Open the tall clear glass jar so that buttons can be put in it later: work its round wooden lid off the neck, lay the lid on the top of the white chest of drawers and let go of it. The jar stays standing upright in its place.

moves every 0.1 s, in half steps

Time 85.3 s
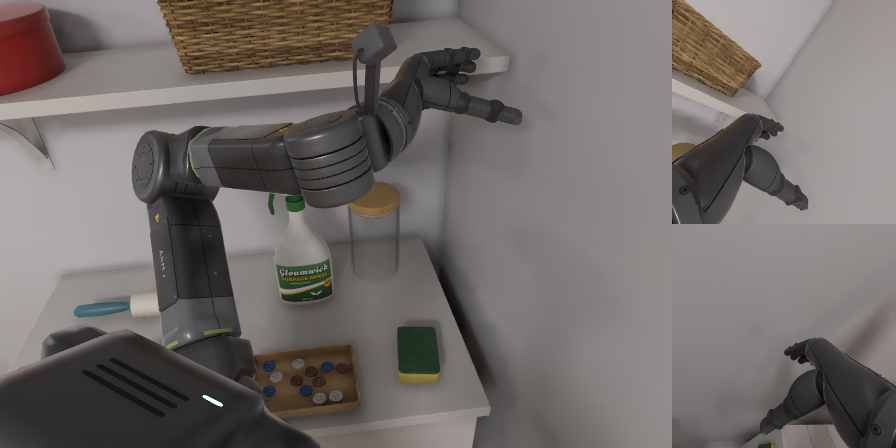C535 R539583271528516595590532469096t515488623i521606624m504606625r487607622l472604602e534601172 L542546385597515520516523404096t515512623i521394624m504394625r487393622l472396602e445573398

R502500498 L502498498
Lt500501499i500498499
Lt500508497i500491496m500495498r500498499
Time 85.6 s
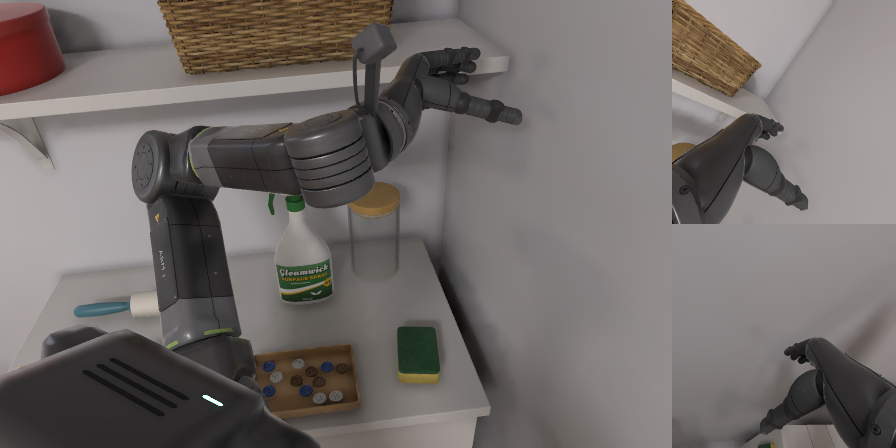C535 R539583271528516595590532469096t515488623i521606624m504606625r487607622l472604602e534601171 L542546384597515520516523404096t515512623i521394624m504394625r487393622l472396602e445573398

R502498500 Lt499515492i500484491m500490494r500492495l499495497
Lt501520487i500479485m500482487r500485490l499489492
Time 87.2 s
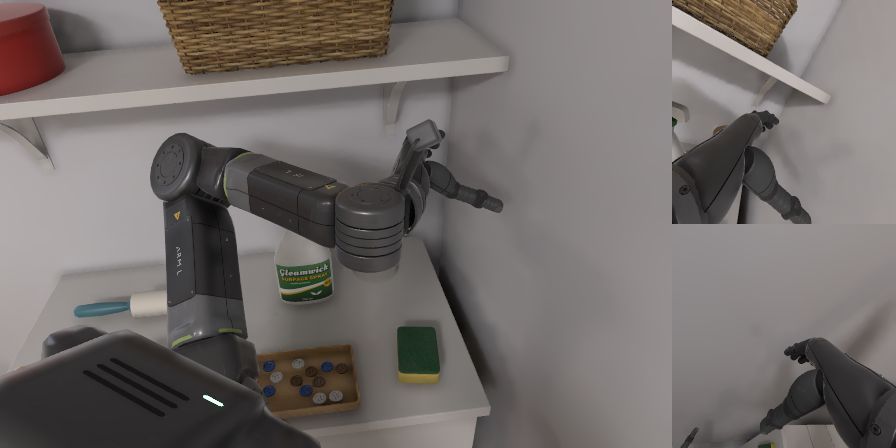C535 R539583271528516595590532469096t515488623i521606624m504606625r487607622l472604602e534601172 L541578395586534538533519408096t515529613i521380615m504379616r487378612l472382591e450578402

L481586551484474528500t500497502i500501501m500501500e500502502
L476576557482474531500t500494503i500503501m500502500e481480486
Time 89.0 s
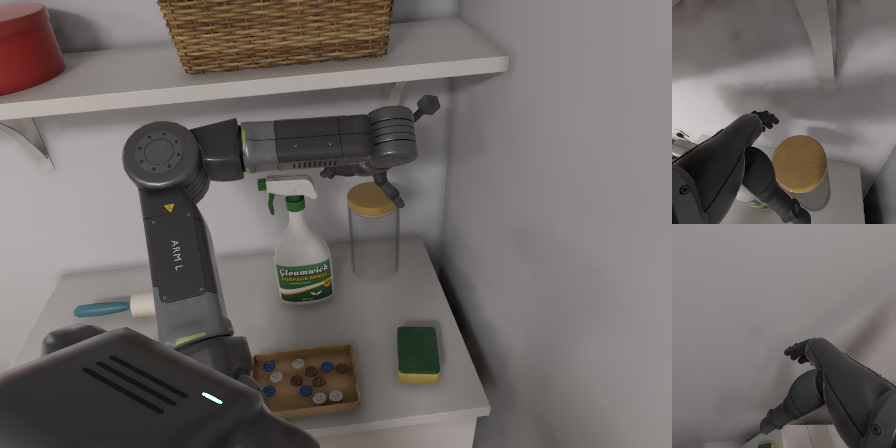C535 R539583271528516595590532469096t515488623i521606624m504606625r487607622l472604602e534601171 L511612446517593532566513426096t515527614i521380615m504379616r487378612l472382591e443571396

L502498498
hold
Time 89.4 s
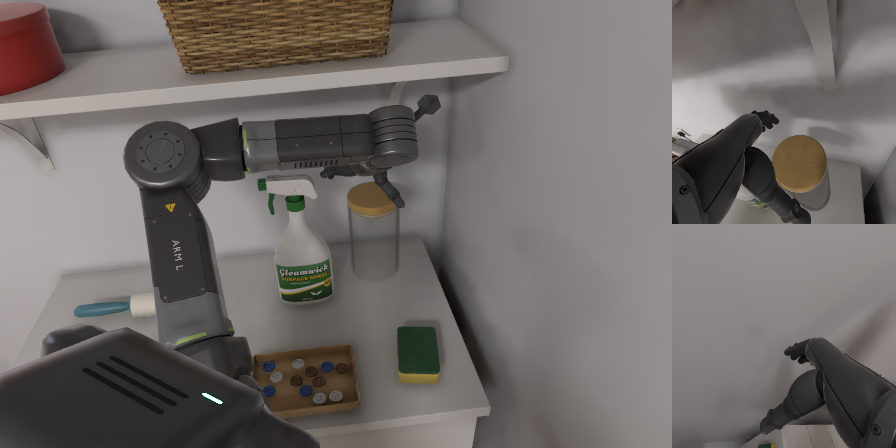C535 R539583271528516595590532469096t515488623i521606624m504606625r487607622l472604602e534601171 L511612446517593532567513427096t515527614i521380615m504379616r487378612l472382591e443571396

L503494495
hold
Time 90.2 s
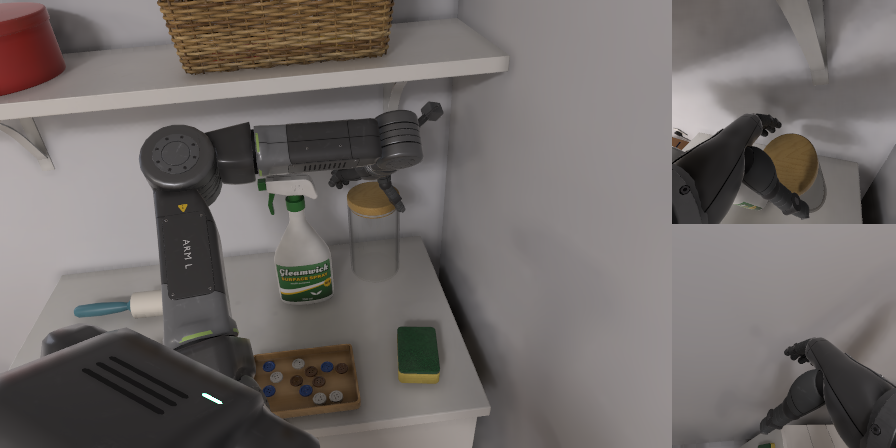C535 R539583272527516595590532469096t515488623i521606624m504606625r487607622l472604602e534601171 L513619451516595528567510426096t515518620i521389622m504389623r487389619l472391599e446574399

L503520503i500513505m500512504r500512504l501510507
Lt500497502i500513503m500512502r500511501l501509506
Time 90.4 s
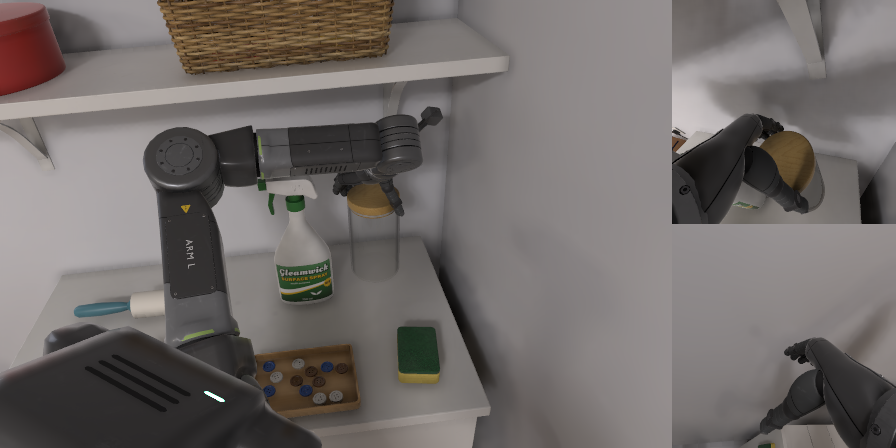C535 R539583272527516595590532469096t515488623i521606624m504606625r487607622l472604602e534601171 L514621451517595527567509426096t515515622i521398625m504396625r487397622l472397603e446575400

Lt500494502m500506500r500506500l500507504
Lt500497501i500500501m500505500r500505500l500503502
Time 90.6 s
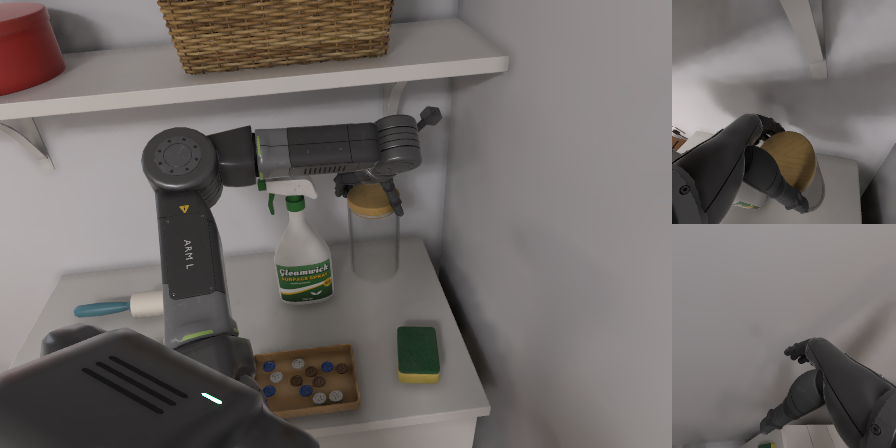C535 R539583271527516595590532469096t515488623i521606624m504606625r487607622l472604602e534601171 L513621451517595527567509426096t515514622i521401625m504400625r488401621l472402606e446575400

Lt500492502i500503501m500501500r500504500l500503501
Lt500481504i500512502m500505500
Lt500470504i499519502m500509500
Lt501469504i499519502m500510501r500505501
L502498498t500476504i499515502m500508501
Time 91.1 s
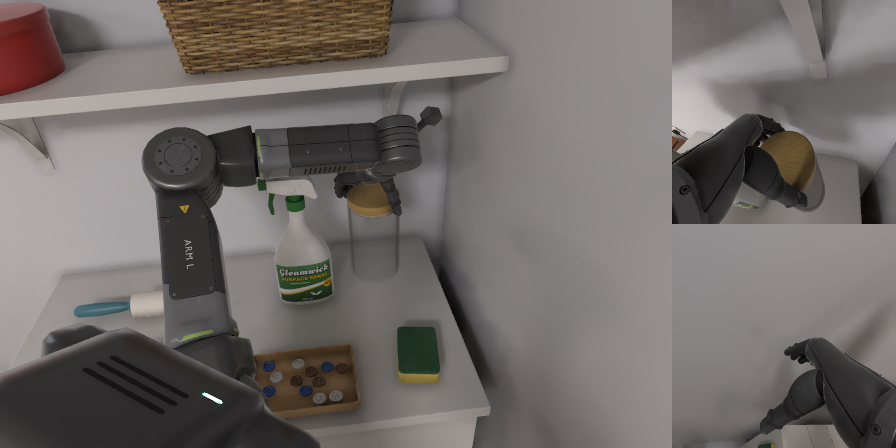C535 R539583271528516595590532469096t515488623i521606624m504606625r487607622l472604602e534601171 L513621451517595527567509426094t515510623i521401626m504400625r487404622l472405606e446575400

L502492498t500478504
L502484498
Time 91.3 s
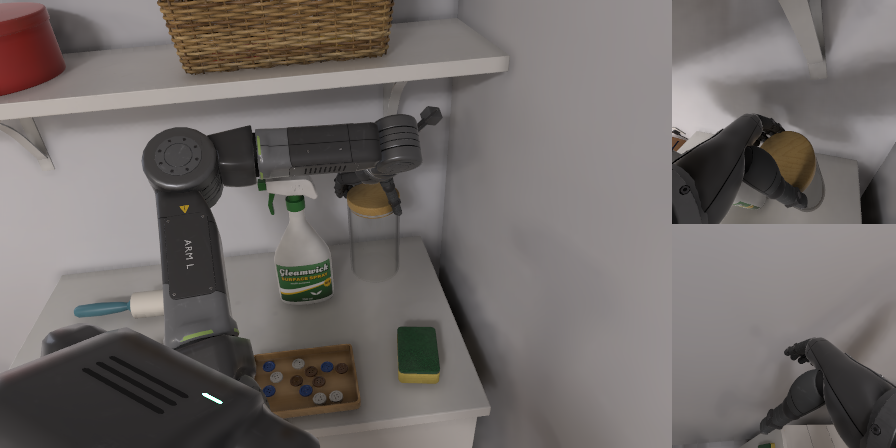C535 R539583271528516595590532469096t515488623i521606624m504606625r487607622l472604602e534601171 L513620451517595527567509426095t515511623i521401626m504400626r487405622l472405606e446575400

L502474498t500475504r501504500
L502468498t500473504i500517502m501509500
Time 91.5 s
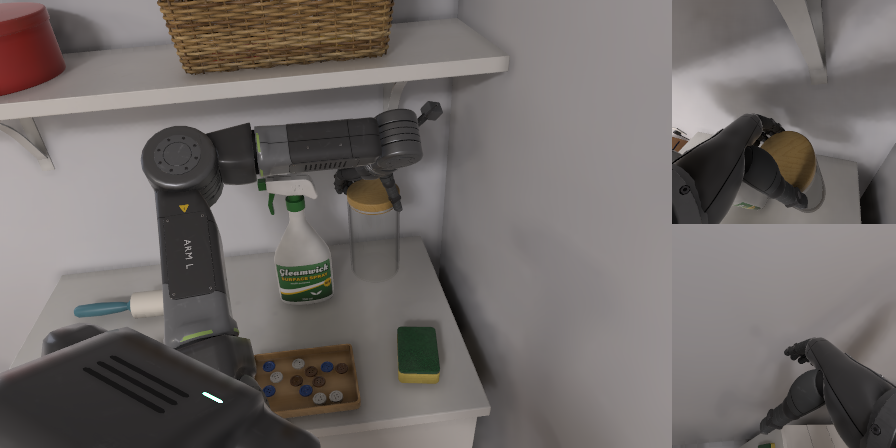C535 R539583271528516595590532469096t515488623i521606624m504606625r487607622l472604602e534601171 L513618451517595527567509426095t515511623i521401626m504400626r487405622l472405606e446575399

L502472498t500469503i500519502m501510500
L502484498t500470503
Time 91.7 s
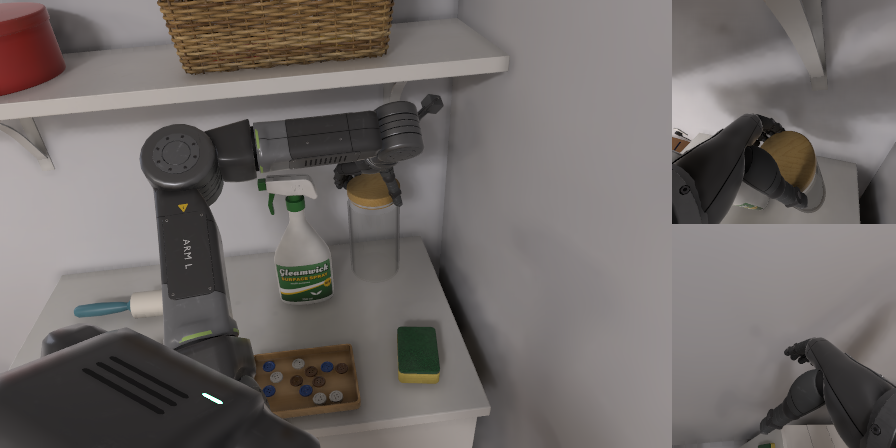C535 R539583271528516595590532469096t515488623i521606624m504606625r487607622l472604602e534601171 L514615451517595527567509426094t515510623i521401626m504400626r488405622l472405606e447574399

Lt500470503i499519502r500505500
Lt500472503i499518502
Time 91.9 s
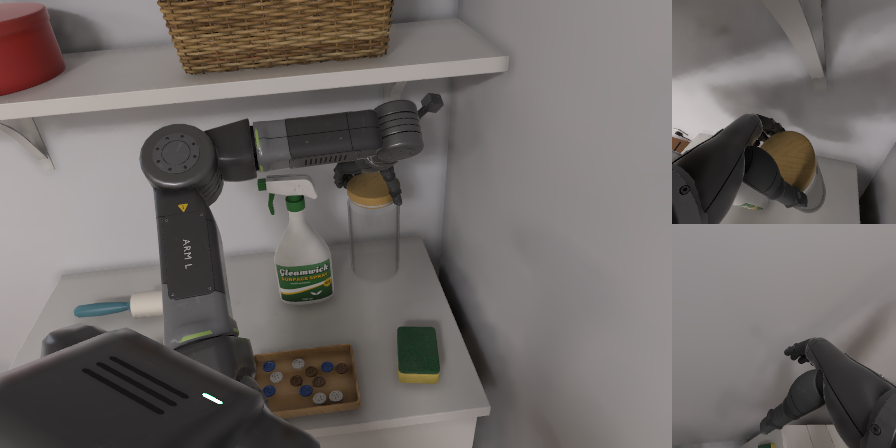C535 R539583271528516595590532469096t515488623i521606624m504606625r487607622l472604602e534601171 L514615451517595527567509426094t515510623i521401626m504400626r488405621l472405606e447574398

Lt500474503i499517502m500509500
L503496493t500476503i499516502
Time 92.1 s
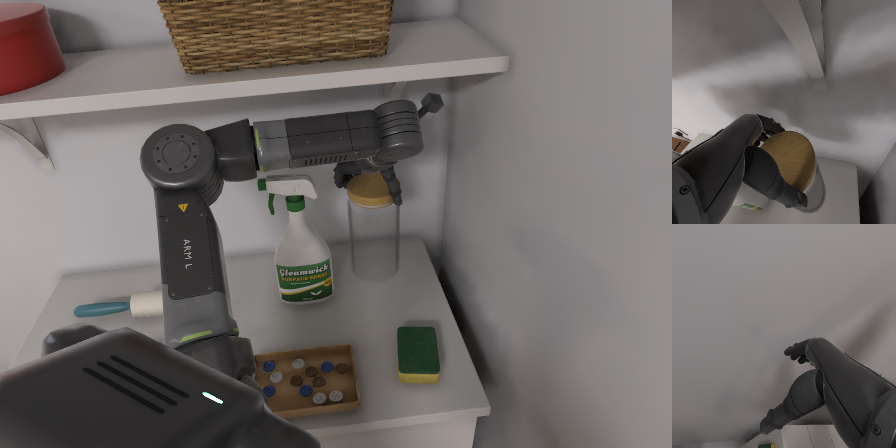C535 R539583271528516595590532469096t515488623i521606624m504606625r487607622l472604602e534601171 L514615451517595527567509426094t515510623i521401626m504400626r487405621l472405606e447574398

L509492474t499477504i499515502m500508500r500503500
L516488451t499478504
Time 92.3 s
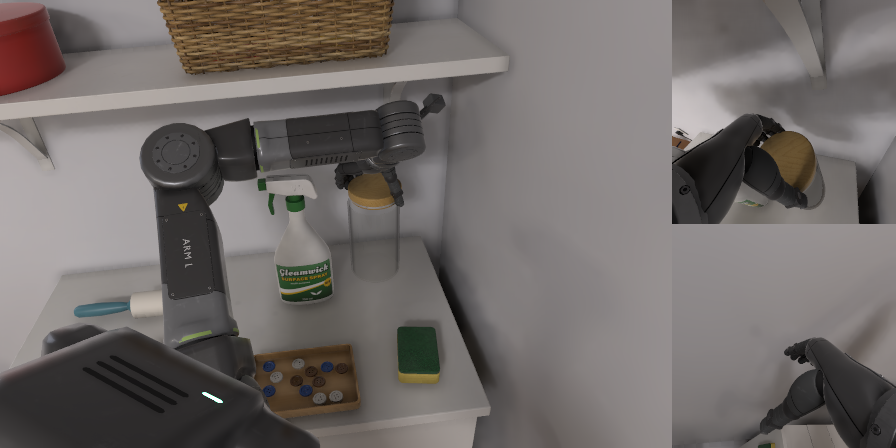C535 R539583272528516595590532469096t515488623i521606624m504606625r487607622l472604602e534601171 L514615448517595527567509426095t515511623i521401626m504401625r487405621l472405606e447573398

L519488426t499479504i499514502
L519494408t500477504e510474481
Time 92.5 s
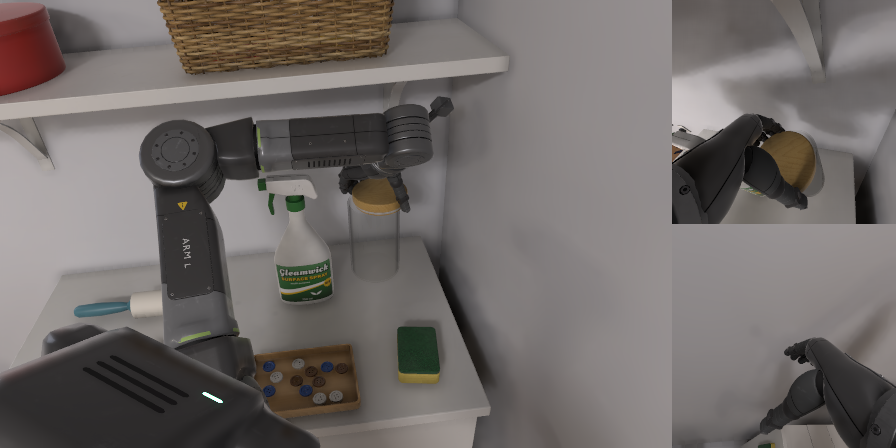C535 R539583271528516595590532469096t515488623i521606624m504606625r487607622l472604602e534601171 L516614441517595527567509426095t515511623i521401626m504401625r487405621l472405606e448572397

L511502393500498502500t500475504i499515502
L502514389t500471504i500518502m501509500
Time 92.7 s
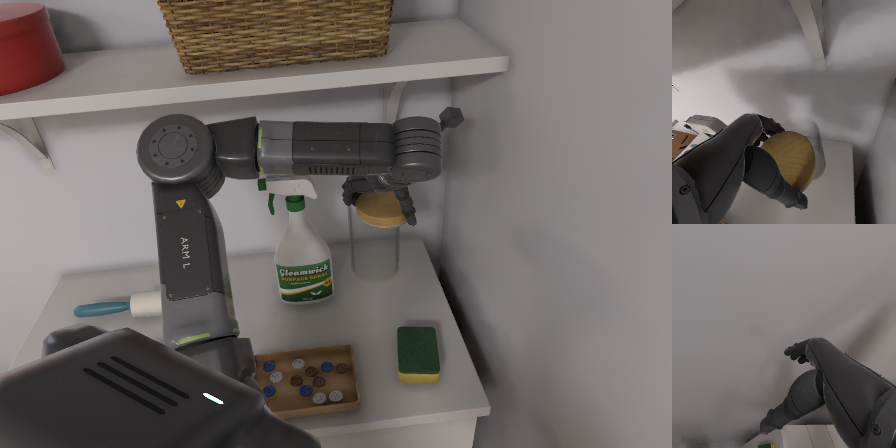C535 R539583271528516595590532469096t515488623i521606624m504606625r487607622l472604602e534601171 L517614431516595528567510427095t515511623i521401626m504400625r487405621l472405606e449569395

L497548411t500470503e505482487
L493582438r501504501e510488490
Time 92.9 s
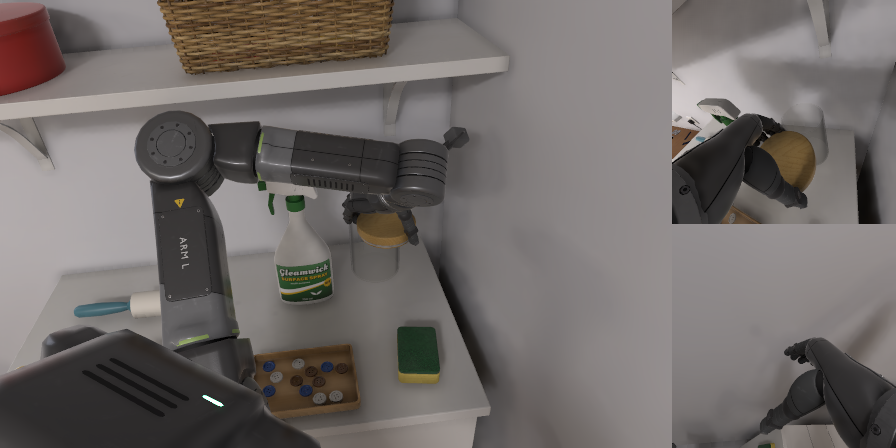C535 R539583271528516595590532469096t515488623i521606624m504606625r487607622l472604602e534601172 L517620422516595528568511427094t515510623i521401626m504400625r487405621l472405606e449567394

L495608466t500472503i499518502m500510500e520504506
L497616486498498500500t500474503i499517502r501505501e527524523
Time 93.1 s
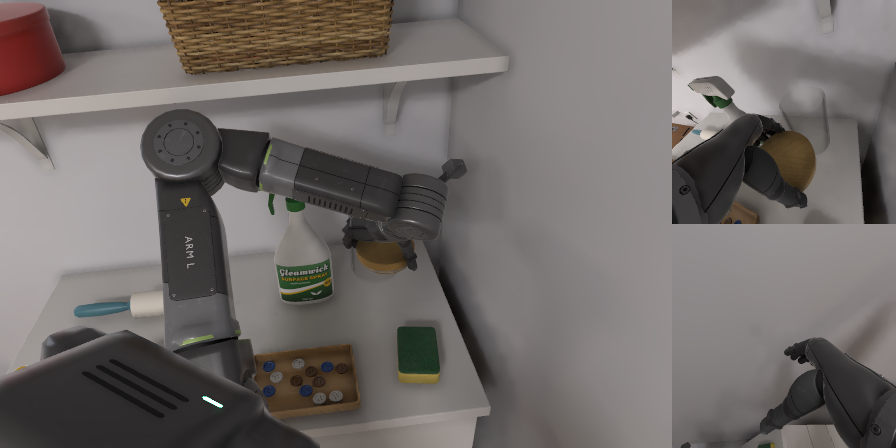C535 R539583271528516595590532469096t515488623i521606624m504606625r487607622l472604602e534601172 L516631420516595528568510427094t515510623i521401626m504400625r488405622l472405606e451567393

L499614496t499476503i499516502m500509500
L500608498t499478504i499515502m500508501r500504500
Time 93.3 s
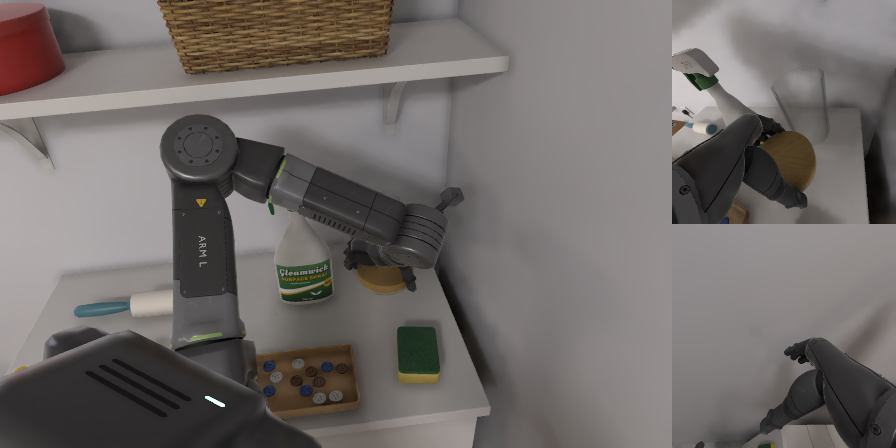C535 R539583271528516595590532469096t515488623i521606624m504606625r487607622l472604602e534601172 L516642420515595528568510428094t515510623i521402626m504401625r488405622l472405606e454570397

L502590498t499479504
L500574498t500480504i499514502r500503500
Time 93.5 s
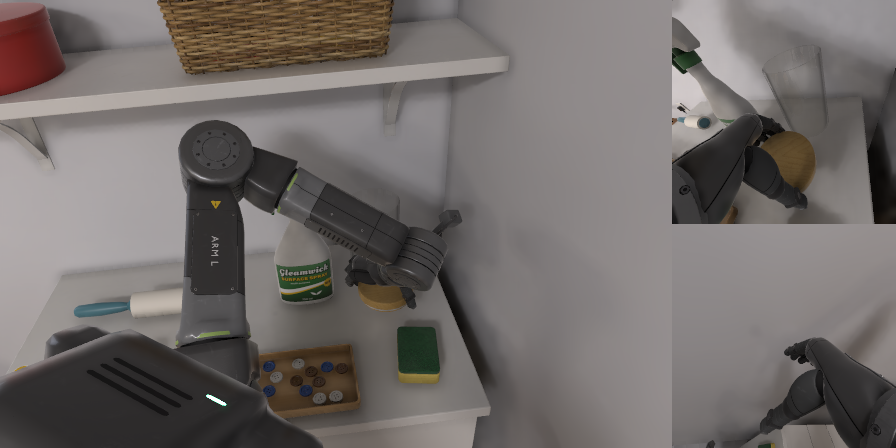C535 R539583272528516595590532469096t515488623i521606624m504606625r487607622l472604602e534601172 L516651420515595528568510428095t514511623i521402626m504401626r487405622l472405606e457574400

L500554498t500477504
L500540498t500472504i499517502m501509500r501504500
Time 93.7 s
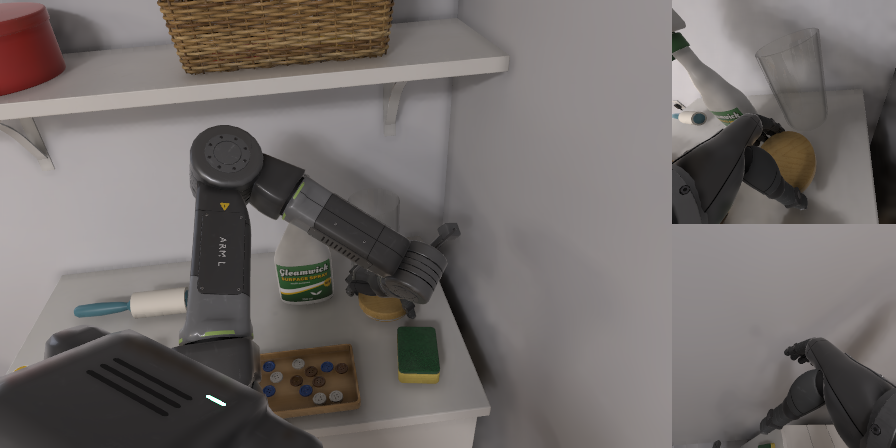C535 R539583271528516595590532469096t515488623i521606624m504606625r487607622l472604602e534601172 L516655420515595528568510428095t514512623i521402626m504401626r487405622l472405606e459576402

L502526498t500470504i499518502
L502516498r501505500
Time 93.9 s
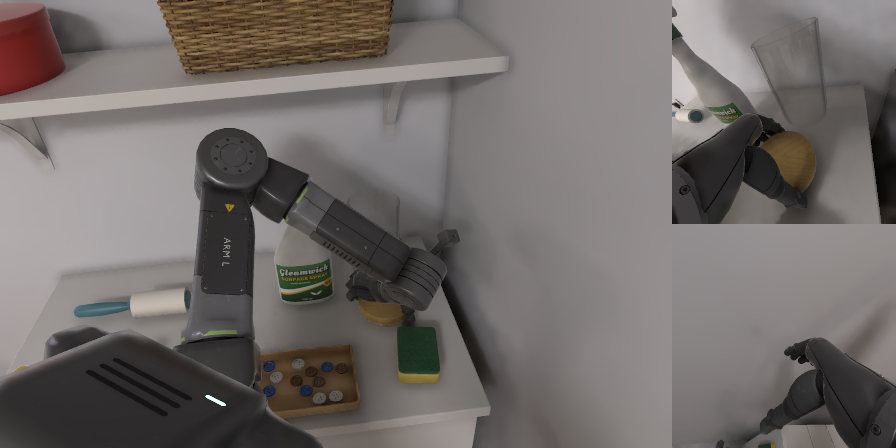C535 R539583271528516595590532469096t515488623i521606624m504606625r487607622l472604602e534601172 L516659420515595528568510428095t515511623i521402626m504401626r487405622l472405606e461578403

L502508498m500510500
L500502498
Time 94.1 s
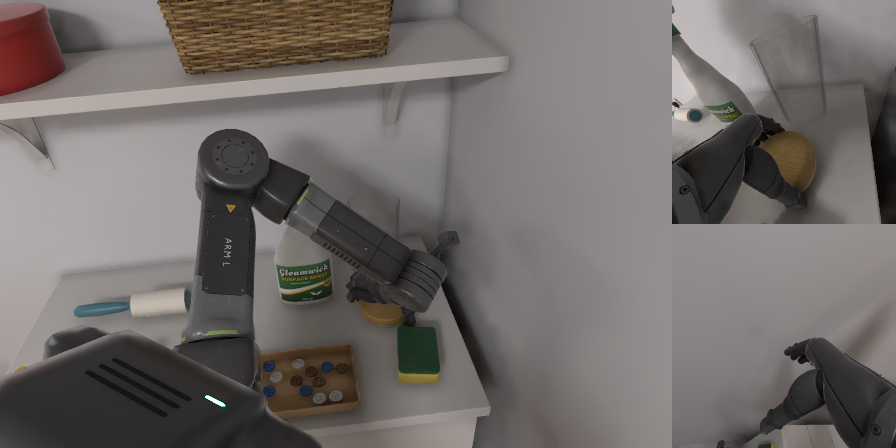C535 R539583271528516595590532469096t515488623i521606624m504606625r487607622l472604602e534601172 L516659420516595528568510428095t515511623i521402626m504401626r487405621l472405606e461579403

hold
hold
L502500498t499478503i500514502m501507500r500503500l500501501
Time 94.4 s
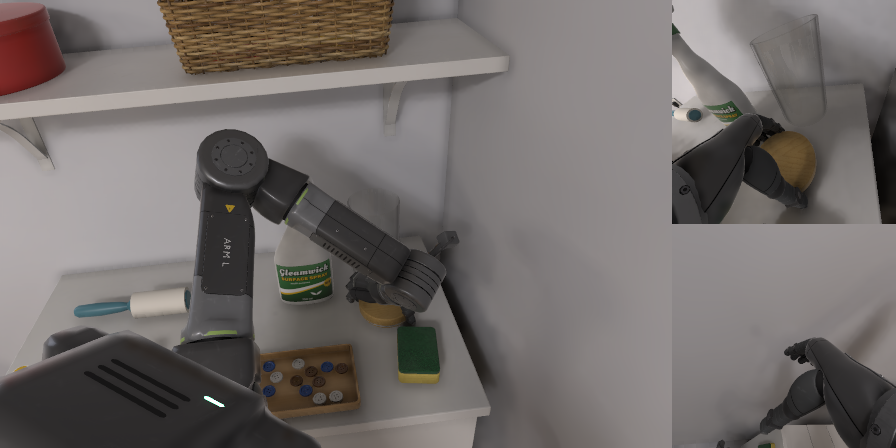C535 R539583271527516595590532469096t515488623i521606624m504606625r487607622l472604602e534601172 L516659420516595527568510427095t515511623i521402626m504401626r487405621l472405606e461579403

L502498498t500493502i500505501m500502500r500501500l500499500
Lt500501500i500499500m500499500r500499500
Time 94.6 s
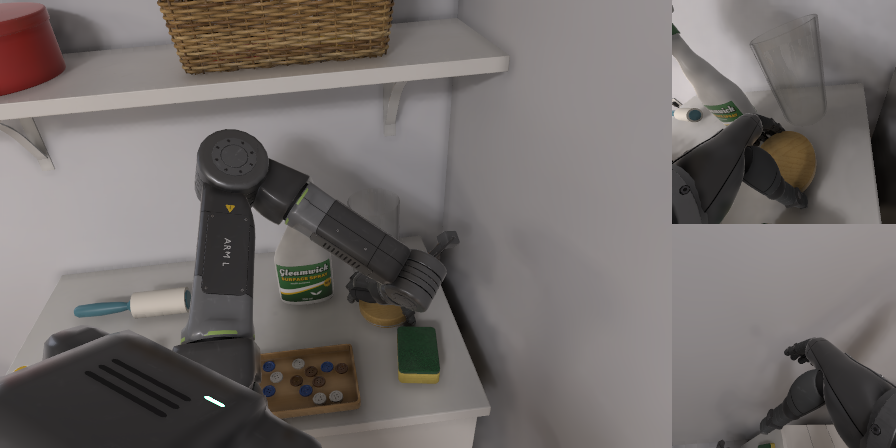C535 R539583271528516595590532469096t515488623i521606624m504606625r487607622l472604602e534601172 L516659420516595527568510427095t515511623i521401626m504400626r487405621l472404607e461579403

Lt500501499m500499500r500499500l500499499
Lt500501499i500499500m500498500r500498500l500498499
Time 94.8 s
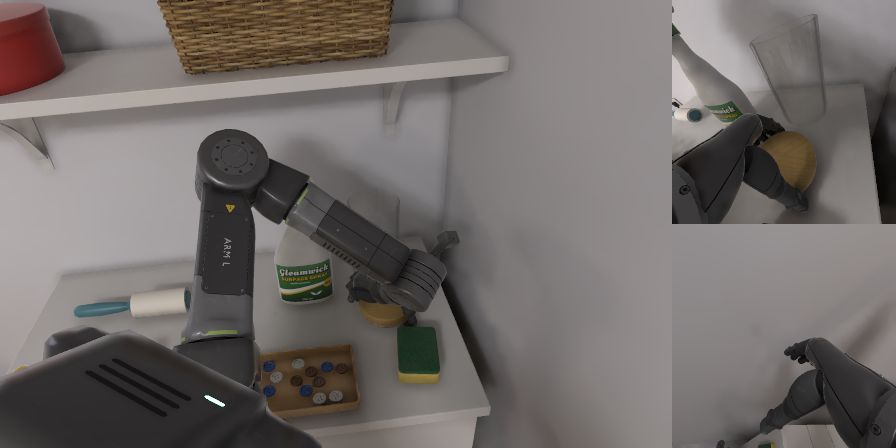C535 R539583271528516595590532469096t515488623i521606624m504606625r487607622l472604602e534601172 L516659420516595527568510427096t515513622i521399625m504399626r487404621l472404607e461579403

Lt500502498i500499500m500498500r500497500l500497499
Lt500506496i500494498m500493498r500493500l500493497
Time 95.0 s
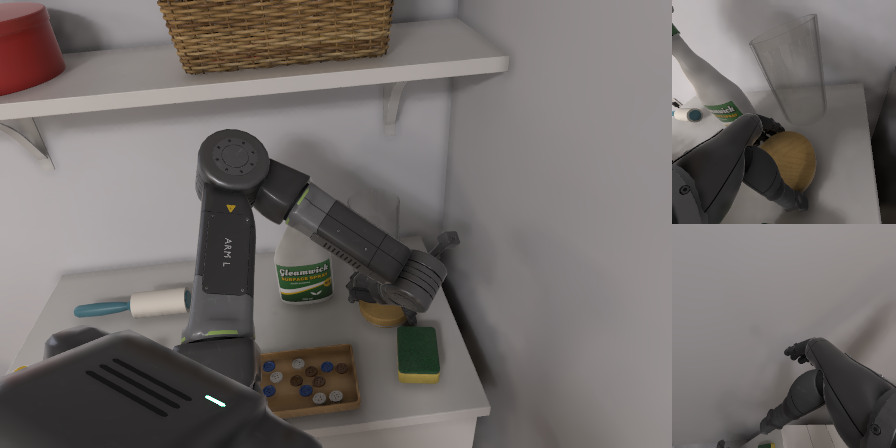C535 R539583271528516595590532469096t515488623i521606624m504606625r487607622l472604602e534601172 L516659420515595527568510427096t515514622i521398625m504398626r487402621l473404606e461579403

L500494498t498509495i500486494m500487495r500486497l500492496
L500480498t500507497i500488494r500485495l500494496
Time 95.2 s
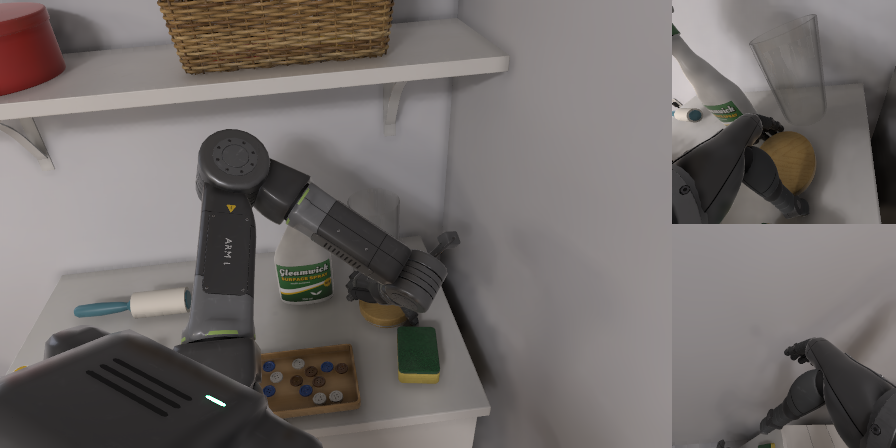C535 R539583271528516595590532469096t515488623i521606624m504606625r487607622l472604602e534601172 L516659420515595527568510427096t515519619i521392623m504391623r487396621l473399604e461579403

L499462496t500503499i500493496r500489496l500491494
L498442492502500500500t502500501
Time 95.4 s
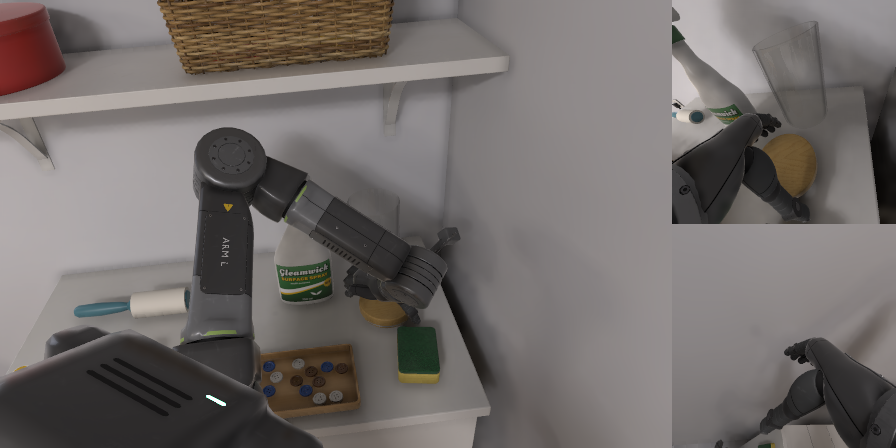C535 R539583271528516595590532469096t515488623i521606624m504606625r487607622l472604602e534601172 L516656420515595527568510427096t515522617i521386619m504385621r487386617l473396602e460577402

L495430485503500497500l499493495
L488422474505500497500e469458470
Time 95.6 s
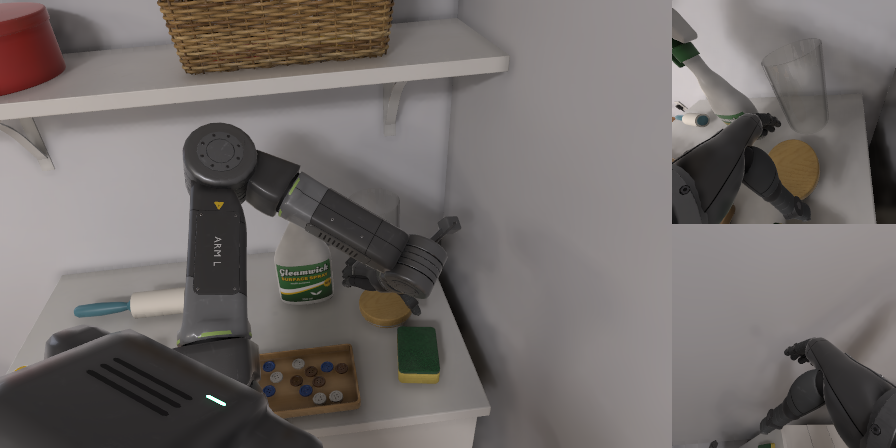C535 R539583271527516595590532469096t515488623i521606624m504606625r487607622l472604602e534601172 L516650419516595528568510428096t516522618i521385619m504385621r487385617l473393600e457574400

L484424465507500494500t499500500
L483436459507500496500
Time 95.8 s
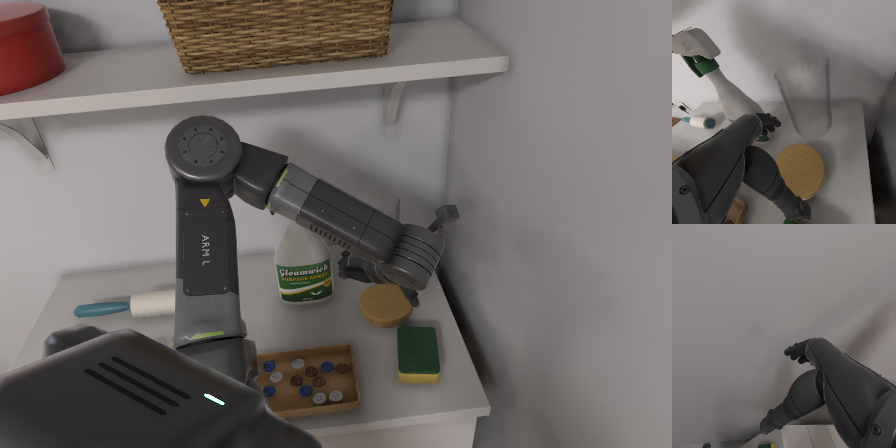C535 R539583271527516595590532469096t515488623i521606624m504606625r487607622l472604602e534601172 L514642416518594531568511428096t516521619i521385619m504385621r487385617l473392600e454570397

L486456462505500497500
L491476477
